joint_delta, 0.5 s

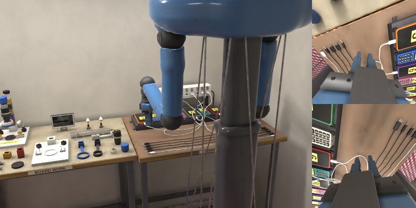R joints 11 -5 118 0 -113 49, 384 -278 908, 0 0 -100, -87 -50 0, 26. L joints 7 -6 118 0 -112 53, 387 253 909, 0 0 -100, 87 -50 0, 21. Torso joints 744. Base. Camera -1219 605 1608, 91 -22 -34, -25 -97 -3

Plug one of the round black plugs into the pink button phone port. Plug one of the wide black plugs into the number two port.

R659467528496507540500 L555435557500510642500 B500500500
